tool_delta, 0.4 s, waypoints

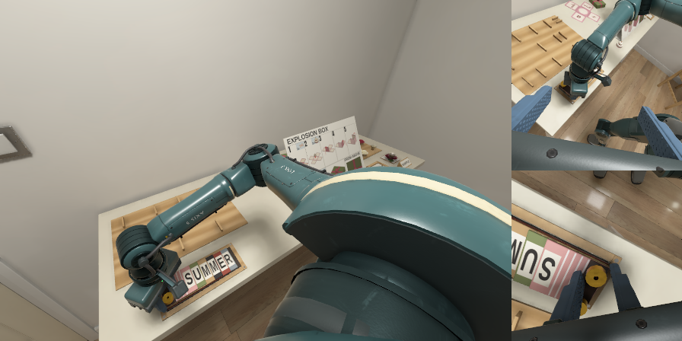R -217 533 216, 1 100 -1, -28 -1 -96, 34. L -280 232 66, 46 61 65, 87 -14 -48, 110. Base. Camera 569, 0 57 82, 100 0 0

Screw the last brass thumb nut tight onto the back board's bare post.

R500500500500500498484 L500500500 B500500500
